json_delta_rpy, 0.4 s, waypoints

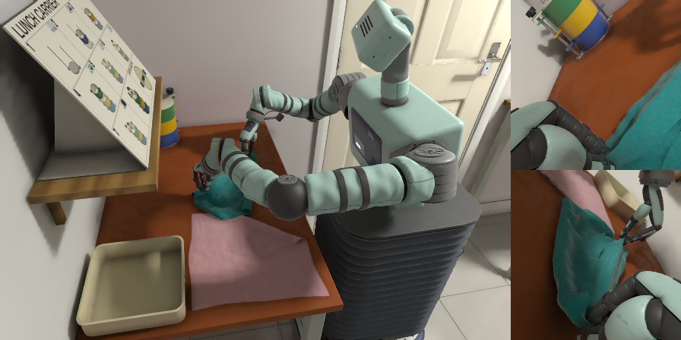R 399 -294 41, 0 -1 -100, 74 67 0, 0, tips 13 33 106, 18 46 106, 4 44 106. L 565 -120 48, 1 0 -100, -65 76 -1, 0, tips 13 -32 106, 18 -45 106, 3 -42 106. Base. Camera 574 759 753, -15 -79 -59, -98 18 1

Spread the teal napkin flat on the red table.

{"right": {"position": {"x": -0.6, "y": -0.2, "z": 15.3}, "rotation": {"roll": 0.1, "pitch": 0.0, "yaw": 0.0}, "thumb": {"thumb_x": -0.2, "thumb_y": 9.2, "thumb_z": -2.8}, "index": {"index_x": -0.4, "index_y": -5.3, "index_z": -1.8}, "middle": {"middle_x": 0.2, "middle_y": -3.6, "middle_z": -1.6}}, "left": {"position": {"x": -0.8, "y": -0.3, "z": 15.5}, "rotation": {"roll": -0.1, "pitch": -0.4, "yaw": 0.0}, "thumb": {"thumb_x": 1.0, "thumb_y": -12.9, "thumb_z": -3.9}, "index": {"index_x": -0.8, "index_y": 8.2, "index_z": -3.0}, "middle": {"middle_x": 0.4, "middle_y": 4.7, "middle_z": -2.2}}, "base": {"forward": -0.2, "left": 0.1, "turn_left": 0.0}}
